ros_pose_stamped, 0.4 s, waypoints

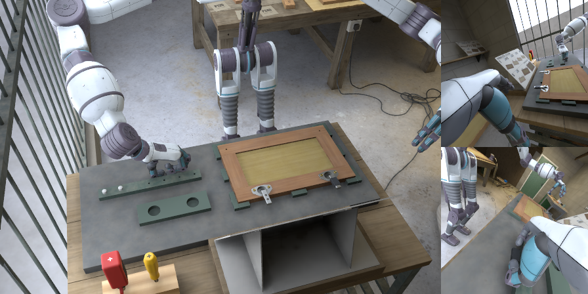R 519 -449 39, 0 9 -100, -2 100 9, 24, tips 24 27 133, 25 89 135, 8 54 93. L 712 318 192, -4 -42 -91, -55 76 -33, 119, tips 21 14 152, 30 -130 154, 6 -130 154. Base. Camera 1407 -522 1078, -67 18 -72, 26 96 0
right_pose: {position: {x: 0.5185, y: -0.4489, z: 0.0389}, orientation: {x: 0.010, y: -0.999, z: -0.044, w: 0.000}}
right_gripper: {position: 0.0239}
right_thumb: {thumb_x: 0.0239, thumb_y: 0.0271, thumb_z: 0.1333}
right_index: {index_x: 0.0249, index_y: 0.0887, index_z: 0.1350}
right_middle: {middle_x: 0.0084, middle_y: 0.0542, middle_z: 0.0926}
left_pose: {position: {x: 0.7122, y: 0.3180, z: 0.1916}, orientation: {x: 0.278, y: -0.936, z: 0.201, w: 0.081}}
left_gripper: {position: 0.1190}
left_thumb: {thumb_x: 0.0214, thumb_y: 0.0135, thumb_z: 0.1519}
left_index: {index_x: 0.0299, index_y: -0.1296, index_z: 0.1536}
left_middle: {middle_x: 0.0058, middle_y: -0.1301, middle_z: 0.1545}
base: {forward: 0.0000, left: 0.0000, turn_left: 0.000}

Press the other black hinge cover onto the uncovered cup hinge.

right_pose: {position: {x: 0.5196, y: -0.4489, z: 0.0315}, orientation: {x: 0.009, y: -0.999, z: -0.044, w: 0.000}}
right_gripper: {position: 0.0235}
right_thumb: {thumb_x: 0.0239, thumb_y: 0.0272, thumb_z: 0.1334}
right_index: {index_x: 0.0249, index_y: 0.0877, index_z: 0.1350}
right_middle: {middle_x: 0.0084, middle_y: 0.0542, middle_z: 0.0928}
left_pose: {position: {x: 0.7123, y: 0.3180, z: 0.1910}, orientation: {x: 0.278, y: -0.936, z: 0.201, w: 0.081}}
left_index: {index_x: 0.0300, index_y: -0.1296, index_z: 0.1536}
